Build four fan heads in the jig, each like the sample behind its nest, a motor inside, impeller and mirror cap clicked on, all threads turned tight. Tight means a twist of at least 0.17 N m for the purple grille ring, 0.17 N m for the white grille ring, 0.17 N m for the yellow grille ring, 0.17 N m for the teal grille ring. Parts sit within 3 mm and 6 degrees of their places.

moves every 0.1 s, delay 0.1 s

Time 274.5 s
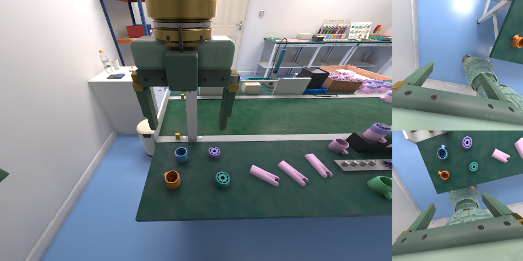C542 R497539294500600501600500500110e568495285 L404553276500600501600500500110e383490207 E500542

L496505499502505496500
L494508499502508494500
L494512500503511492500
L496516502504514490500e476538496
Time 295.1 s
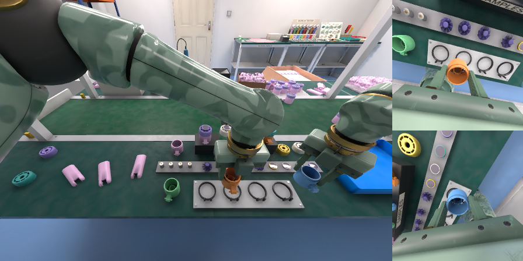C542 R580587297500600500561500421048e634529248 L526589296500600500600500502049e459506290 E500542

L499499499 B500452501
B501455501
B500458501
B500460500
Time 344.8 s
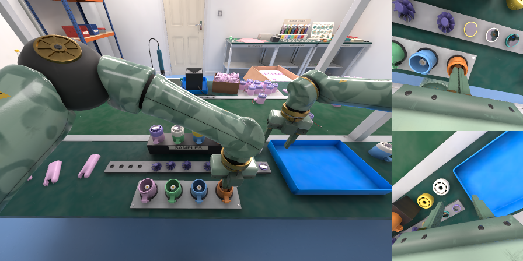C542 R575593334500600500594500466066e616525275 L525604297500600500600500500001e459518295 E500542

L499515500
L499513500
hold
hold
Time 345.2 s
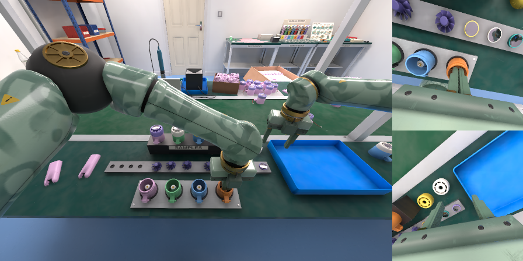C542 R575593334500600500594500466066e616525276 L525606297501600500600499500001e459519296 E500542

L500504499
L500500499
L500499499
L500499499500500500510
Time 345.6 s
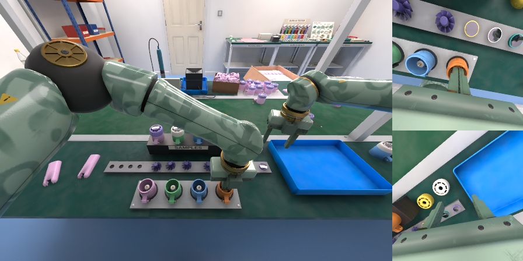C542 R575593333500600500594500466066e616525275 L525605297500600500600500500001e459519295 E500542

L500499499500500500509
hold
hold
hold
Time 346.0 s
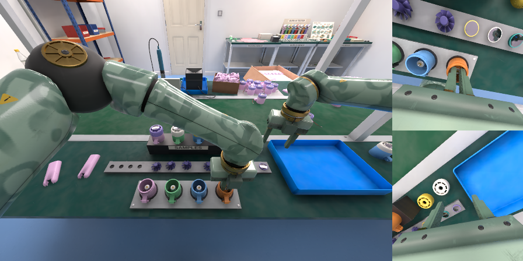C542 R575593333500600500594500466066e616525275 L525605297500600500600500500010e459519295 E500542

hold
L500498500
L500489500
L499478501
L496468506
L492465513
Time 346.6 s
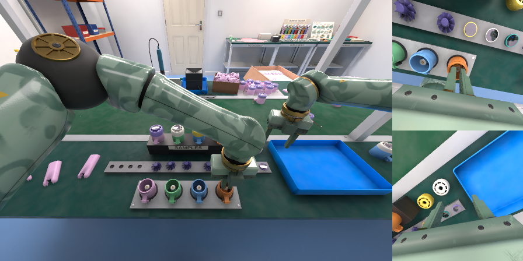C542 R575593333500600500594500466066e616525275 L524599297500600500600500500010e457514294 E500542

L486482527
L480504540500500500518
L477519544
L478521541
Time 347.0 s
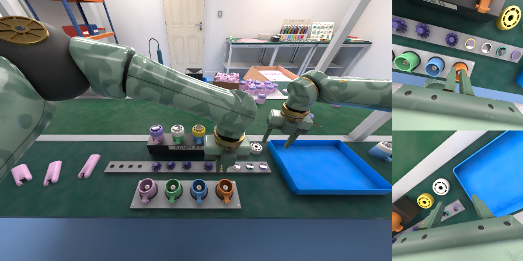C542 R575593333500600500594500466066e616525275 L518595310500600500600500500026e450517297 E500542

L485520528
L493518514
L498511504
L500504500
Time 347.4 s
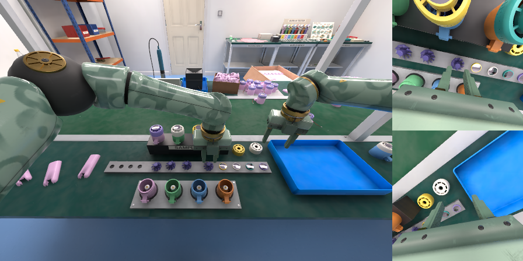C542 R575593333500600500594500466066e616525275 L513603320500600500600500500028e448524299 E500542

hold
hold
hold
L500505499
L500511499
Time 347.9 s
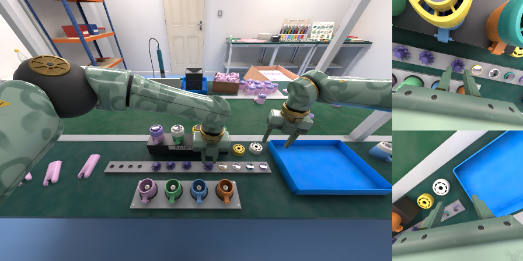C542 R575593333500600500594500466066e616525275 L513604320500600500600500500028e448524299 E500542

L500513499
L500511500
L500506499
L500502499e501498499
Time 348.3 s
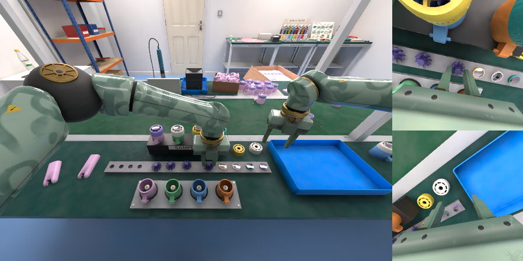C542 R575593333500600500594500466066e616525275 L513609320500600500600500500028e448527299 E500542

hold
hold
hold
L500500500500500500472
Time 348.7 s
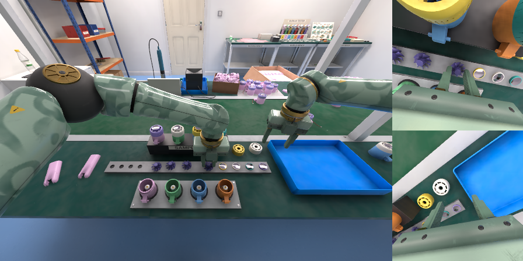C542 R575594334500600500594500466066e616525275 L513609320500600500600500500028e449527299 E500542

hold
L500499499
hold
L500495499
L500487499
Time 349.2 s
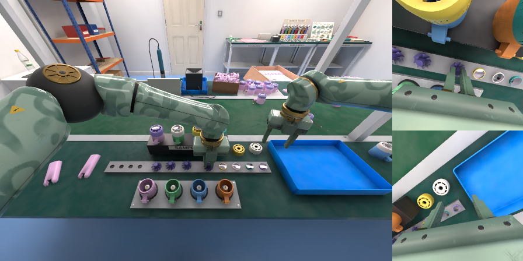C542 R575594334500600500594500466066e616525275 L513609320500600500600500500012e449526299 E500542

L503478493
L507472485
L513473474
L519479464
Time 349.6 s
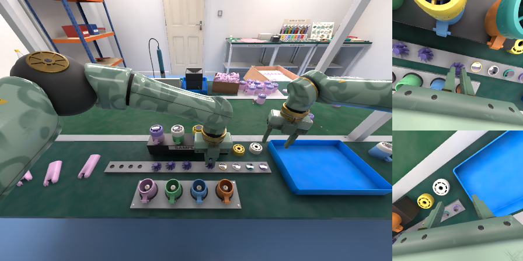C542 R575594334500600500594500466066e616525275 L515600316500600501600500500012e449519297 E500542

L521486459
L519490461
L515496469499500500500
L509505482
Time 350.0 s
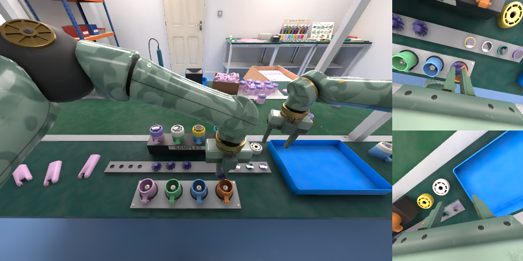C542 R575594334500600500594500466066e616525275 L523594300500600501600500500012e456513294 E500542

L504508492
hold
L500501499
hold
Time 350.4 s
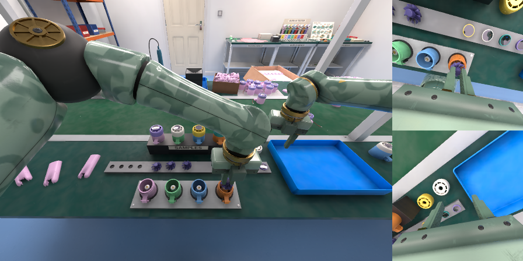C542 R575593334500600500594500466066e616525275 L525597297500600500600500500012e458514294 E500542

hold
hold
L499506499
L499512499
L499514499
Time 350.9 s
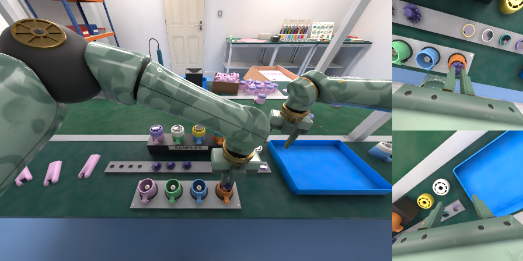C542 R575593334500600500594500466066e616525275 L524599297500600500600500500012e458516294 E500542

L500512499
L500512499
L500512499
L499513499
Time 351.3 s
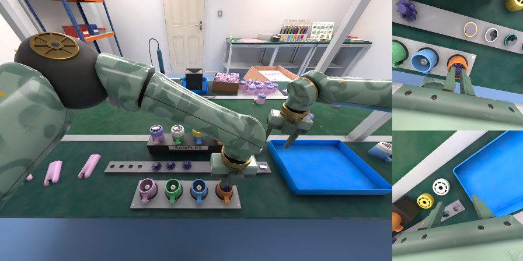C542 R575593334500600500594500466066e616525276 L525602297500600500600500500012e459517295 E500542

hold
hold
hold
L499506500
L499500500
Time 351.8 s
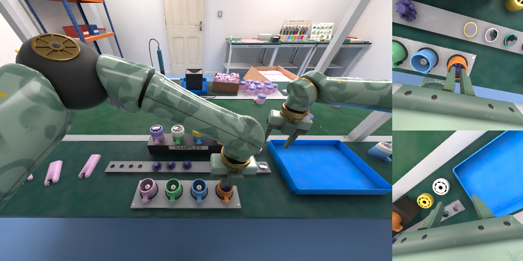C542 R575594334500600500594500466066e616525276 L525602297500600500600500500012e458517295 E500542

L499499500
L500499499500500500510
hold
L500499499
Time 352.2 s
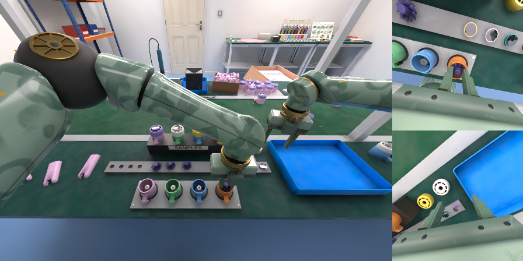C542 R575593334500600500594500466066e616525275 L524602297500600500600500500022e458517295 E500542

hold
L499498500
L499490500
L498481501
L488477508
L477479516
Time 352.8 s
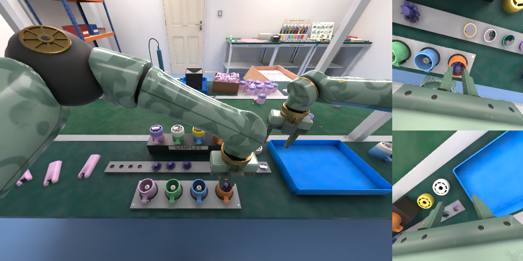C542 R575593334500600500594500466066e616525275 L524597298500600500600500500022e455513294 E500542

L466491524
L460504529500500500506
L457512531
L458512531
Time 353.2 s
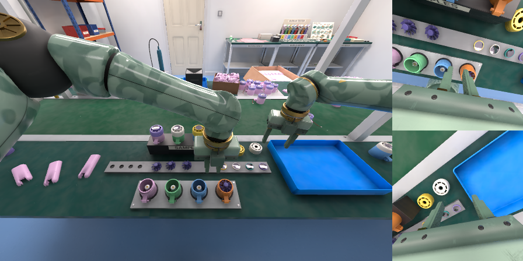C542 R575593334500600500594500466066e616525275 L509595308501600500600499500028e440515296 E500542

L460511529
L464512526
L475514518
L487515509
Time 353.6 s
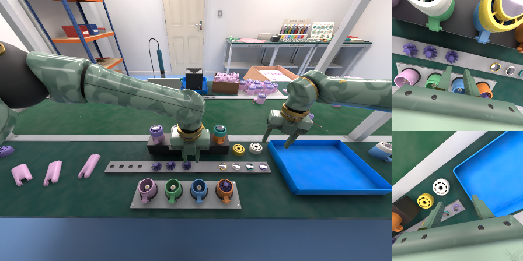C542 R575593334500600500594500466066e616525275 L493600320501600500600499500028e429520297 E500542

L496510502
hold
hold
hold
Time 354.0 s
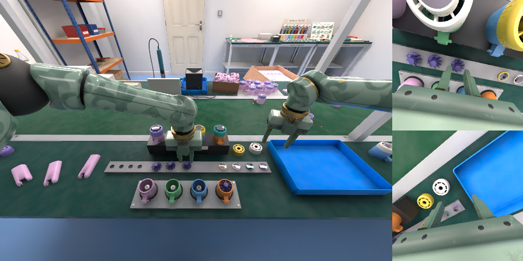C542 R575593334500600500594500466066e616525275 L491604321500600500600500500028e428522298 E500542

hold
L501505500
L501510499
L500512499
L500511499
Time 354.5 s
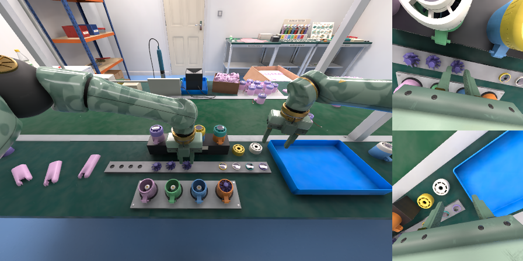C542 R575594334500600500594500466066e616525275 L492607321500600500600500500028e429524298 E500542

L500507499
hold
hold
L500499499500500500472
hold
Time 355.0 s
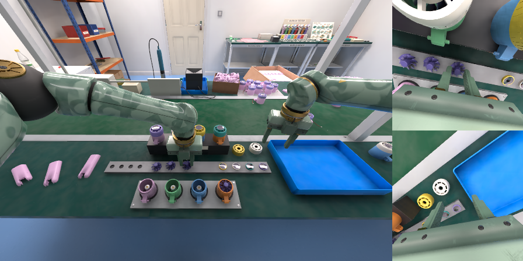C542 R575593334500600500594500466066e616525275 L492609321500600500600500500028e429525298 E500542

hold
hold
L500498500
L500491499
L501482497
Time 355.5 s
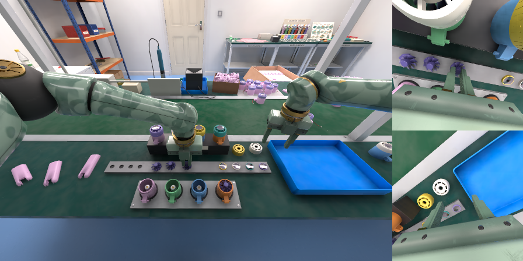C542 R575594334500600500594500466066e616525275 L492608321500600500600500500012e429524298 E500542

L505475488
L510472478
L516476467e510474493
L519483460
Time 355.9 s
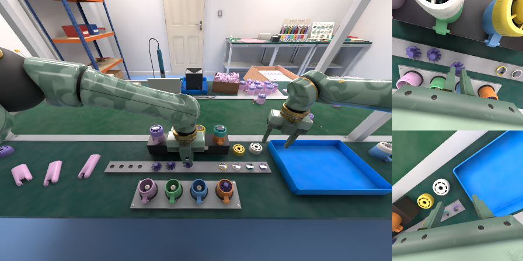C542 R575594334500600500594500466066e616525275 L495598315500600500600500500012e430516296 E500542

L520489458
L518493462
L512500474
L506507486
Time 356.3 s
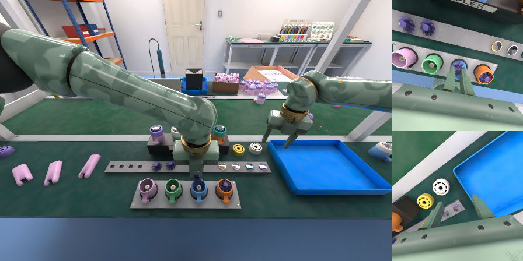C542 R575594334500600500594500466066e616525275 L503595299500600500600500500012e437510294 E500542

L502508495
hold
hold
hold
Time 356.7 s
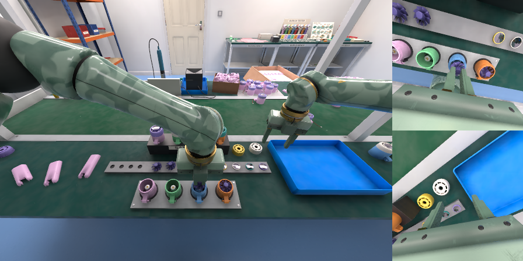C542 R575594334500600500594500466066e616525275 L504597297500600500600500500012e438511295 E500542

hold
L499506500
L499512500
L499514500
L500513499
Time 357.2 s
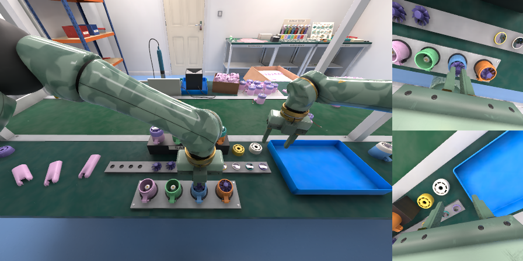C542 R575594334500600500594500466066e616525275 L503601297500600499600500500012e438513296 E500542

L499514500
L500514500
L499512500
L499512500
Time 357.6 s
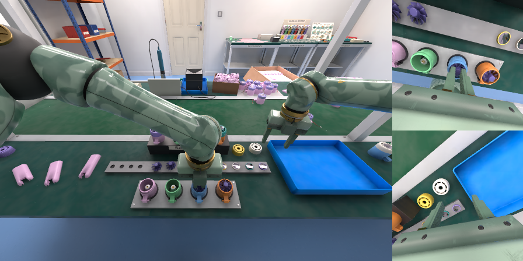C541 R575594334500600500594500466066e616525276 L504603298501600500600499500012e439515297 E500542

hold
hold
L499506500
L499500500
